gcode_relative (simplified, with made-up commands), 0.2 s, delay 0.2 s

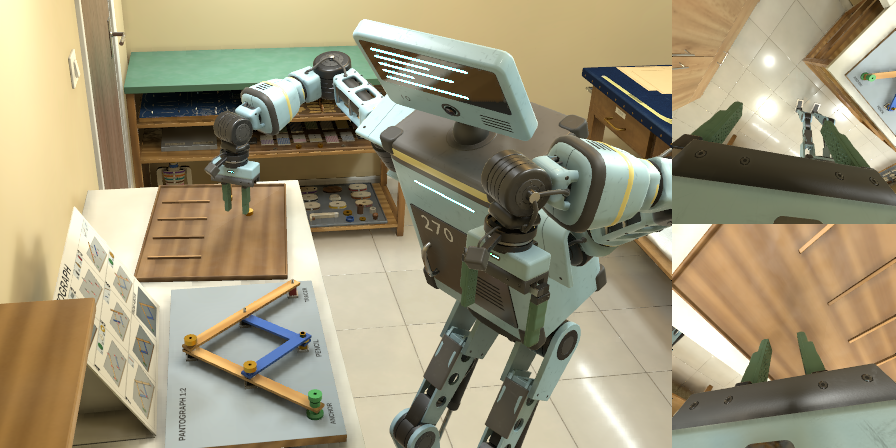R 292 -567 103, 0 0 -100, 54 -84 0, 37. L 452 418 389, 0 0 -100, 0 -100 0, 110. Base. Camera 1245 1062 1067, -54 -70 -47, -79 61 1

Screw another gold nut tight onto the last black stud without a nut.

T1 G91 G1 X-34.8 Y-38.2 Z-9.9 A0.1 B-0.2 C8.7 S36.7
